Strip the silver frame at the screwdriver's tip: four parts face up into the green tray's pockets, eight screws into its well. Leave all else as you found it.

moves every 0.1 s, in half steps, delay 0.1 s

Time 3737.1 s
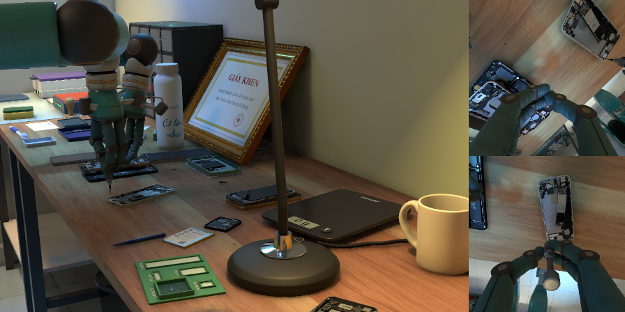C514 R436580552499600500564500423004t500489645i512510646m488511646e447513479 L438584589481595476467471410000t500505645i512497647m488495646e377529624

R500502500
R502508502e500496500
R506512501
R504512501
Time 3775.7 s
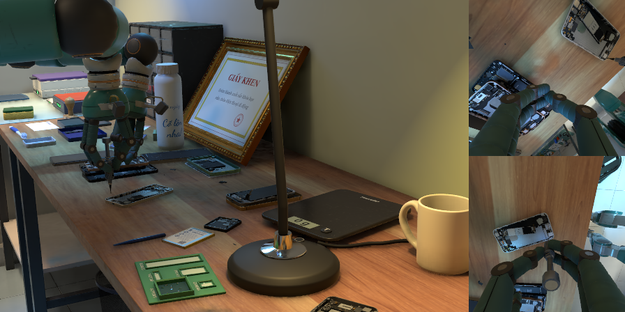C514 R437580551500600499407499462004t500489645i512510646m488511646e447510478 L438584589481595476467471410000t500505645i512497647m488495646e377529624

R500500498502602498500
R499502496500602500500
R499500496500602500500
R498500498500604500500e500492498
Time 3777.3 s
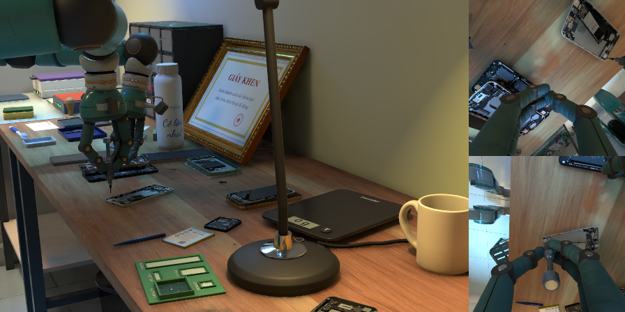C514 R435580550499600499588501548004t500489645i512510646m488511646e447508478 L438584589481595476467471410000t500505645i512497647m488495646e377529624

R500500500500522500500
hold
hold
R498500502500544498500
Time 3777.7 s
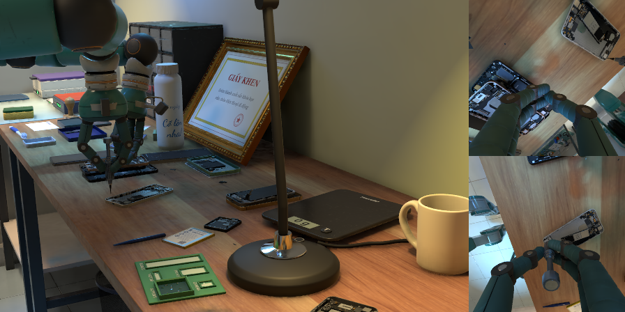C514 R435580550499600499595501532004t500489645i512510646m488511646e447508478 L438584589481595476467471410000t500505645i512497647m488495646e377529624

R498500502500590498500e499492504
R501498504502606500500
R503498504502608500500
R502500502500608500500e500496500
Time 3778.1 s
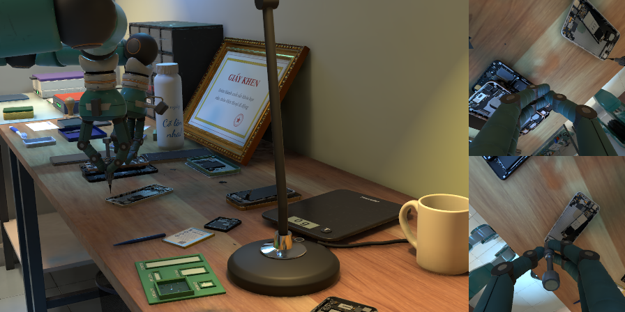C514 R435580551500600500596500471004t500489645i512510646m488511646e447507479 L438584589481595476467471410000t500505645i512497647m488495646e377529624

R502502502500602500500
R503506504500564500500
R502510502500524500500
R500512500
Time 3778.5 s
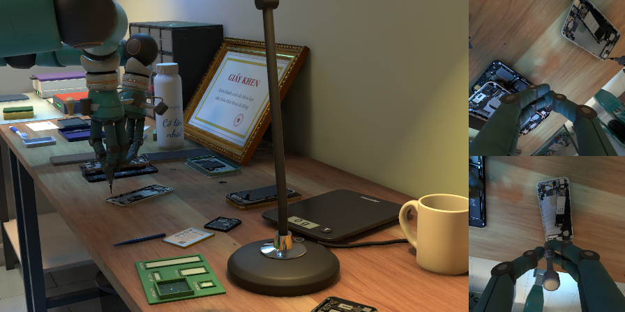C514 R436581552500600500564500423004t500489645i512510646m488511646e447507479 L438584589481595476467471410000t500505645i512497647m488495646e377529624

R500510500
R500508500
hold
R502504500
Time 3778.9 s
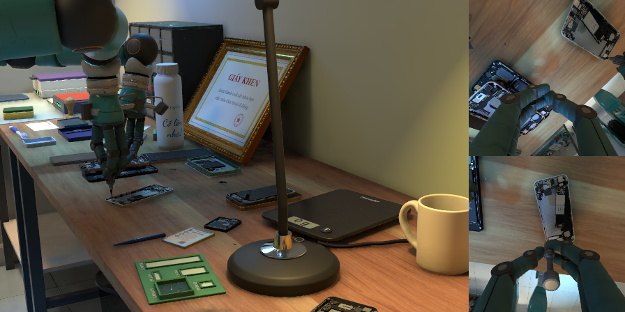C514 R436582552500600500564500423004t500489645i512510646m488511646e447508479 L438584589481595476467471410000t500505645i512497647m488495646e377529624

hold
R500504500
hold
hold
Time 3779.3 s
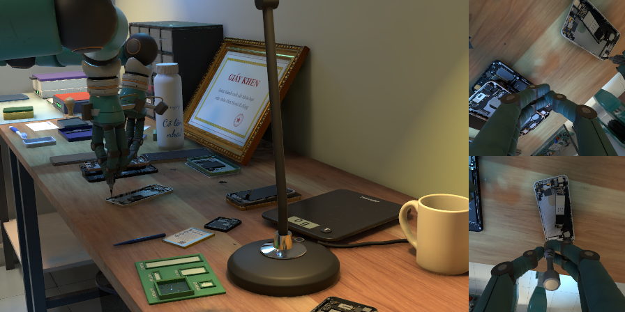C514 R436583552500600500564500423004t500489645i512510646m488511646e447508480 L438584589481595476467471410000t500505645i512497647m488495646e377529624

hold
R500500500
R500496500
R500496500
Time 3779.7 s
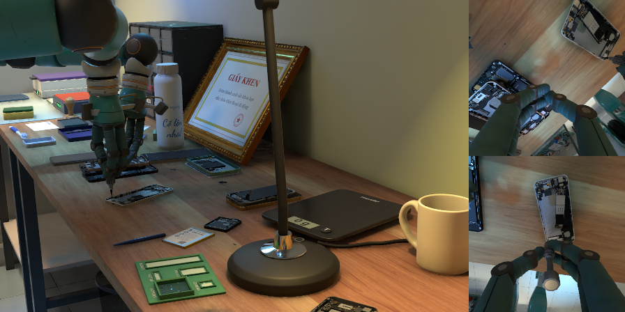C514 R436582552500600500564500423004t500489645i512510646m488511646e447508480 L438584589481595476467471410000t500505645i512497647m488495646e377529624

R500496498
R500500498
R500502500
R500504500
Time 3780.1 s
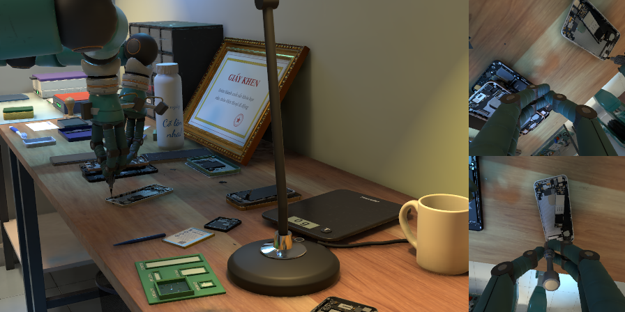C514 R436582551500600500564500423004t500489645i512510646m488511646e447508479 L438584589481595476467471410000t500505645i512497647m488495646e377529624

R500504500
R500504500
R500504500
hold
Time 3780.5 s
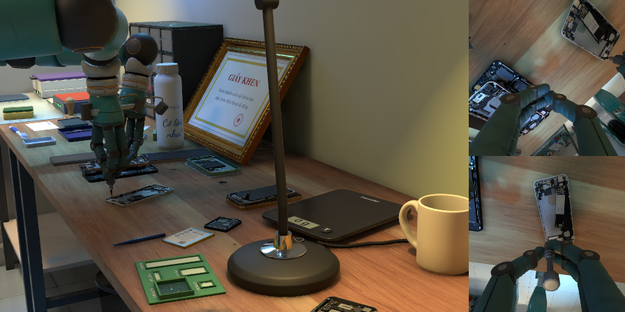C514 R436583551500600500564500423004t500489645i512510646m488511646e447508479 L438584589481595476467471410000t500505645i512497647m488495646e377529624

R500504500
hold
hold
hold
